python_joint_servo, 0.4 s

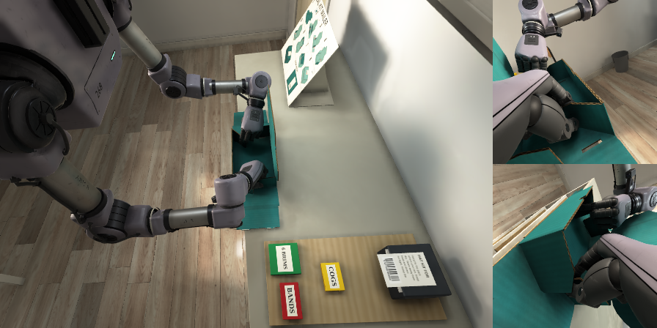R joints -10 4 101 -135 67 76, 402 -90 831, 46 1 -89, 5 100 3, 0, tips 13 40 124, 21 51 125, 5 44 63, -12 42 56, -28 40 52. L joints 10 6 74 -127 105 90, 354 100 827, -30 -17 -94, 11 97 -21, 0, tips 10 -47 121, 21 -52 125, 5 -45 63, -12 -43 56, -28 -40 51. Torso joints 673. Base. Camera 389 -488 1559, -3 55 -83, 100 -6 -8
right.servo_j([-0.171, 0.066, 1.758, -2.365, 1.170, 1.330])
right.gripper.move(0.000)
right.move_thumb(0.013, 0.040, 0.124)
right.move_index(0.021, 0.051, 0.125)
right.move_middle(0.005, 0.044, 0.063)
right.move_ring(-0.012, 0.042, 0.056)
right.move_little(-0.028, 0.040, 0.052)
left.servo_j([0.166, 0.110, 1.289, -2.209, 1.831, 1.563])
left.gripper.move(0.000)
left.move_thumb(0.010, -0.047, 0.121)
left.move_index(0.021, -0.052, 0.125)
left.move_middle(0.005, -0.045, 0.063)
left.move_ring(-0.012, -0.043, 0.056)
left.move_little(-0.028, -0.040, 0.051)
torso.move(0.673)
base.move(0.000, 0.000, 0.000)

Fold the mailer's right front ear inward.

right.servo_j([-0.186, 0.062, 1.760, -2.369, 1.178, 1.321])
right.move_thumb(0.020, 0.074, 0.105)
right.move_index(0.018, 0.019, 0.105)
right.move_ring(-0.012, 0.043, 0.056)
right.move_little(-0.028, 0.040, 0.051)
left.servo_j([0.060, 0.145, 1.439, -2.176, 1.712, 1.550])
left.move_thumb(0.019, -0.072, 0.108)
left.move_index(0.018, -0.020, 0.105)
left.move_little(-0.027, -0.040, 0.051)
torso.move(0.671)
